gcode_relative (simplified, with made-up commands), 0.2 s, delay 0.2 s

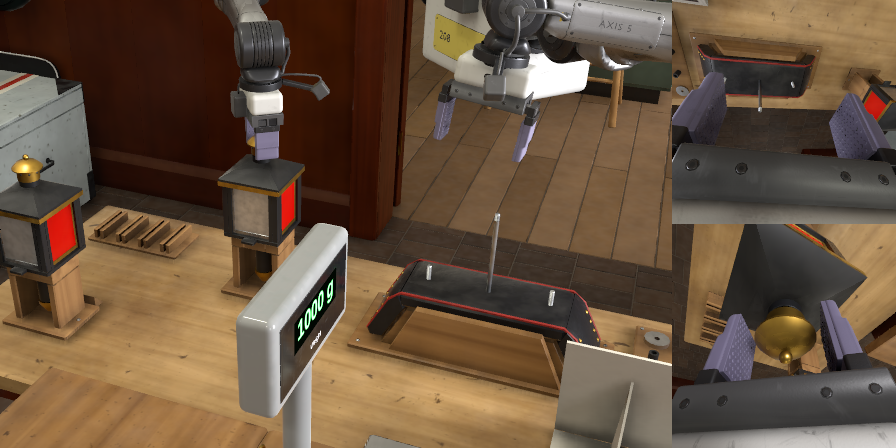R 512 27 1089, 0 0 -100, 17 98 0, 60. L 384 455 1243, 15 -1 -99, 63 -77 10, 94. Base. Camera 1036 1287 1681, -41 -77 -48, -89 46 2

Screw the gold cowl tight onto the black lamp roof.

T1 G91 G1 X0.0 Y-0.1 Z-0.7 A0.0 B0.0 C0.0 S19.5
